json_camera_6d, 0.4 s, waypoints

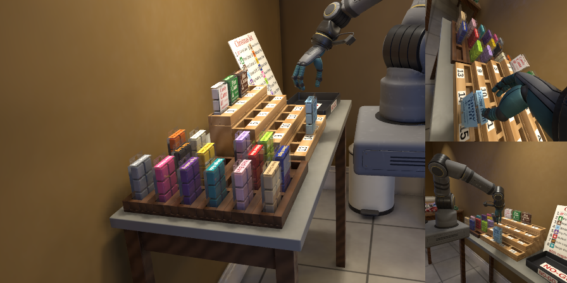R 287 -168 1313, 9 94 32, -94 19 -30, 39, tips 13 14 105, 18 65 106, 3 65 105. Base. Camera 1259, -10 -94 -32
{"arm": {"position": [0.287, -0.168, 1.313], "rotation": [0.341, 0.274, -0.899, -0.936, 0.194, -0.295], "gripper": 0.039, "thumb": [0.013, 0.014, 0.105], "index": [0.018, 0.065, 0.106], "middle": [0.003, 0.065, 0.105]}, "base": [0.000, 0.000, 0.000]}

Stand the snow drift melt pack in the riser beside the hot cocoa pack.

{"arm": {"position": [0.288, -0.164, 1.315], "rotation": [-0.266, 0.336, -0.904, -0.959, 0.000, 0.282], "gripper": 0.039, "thumb": [0.013, 0.013, 0.105], "index": [0.018, 0.064, 0.106], "middle": [0.003, 0.065, 0.105]}, "base": [0.000, 0.000, 0.000]}
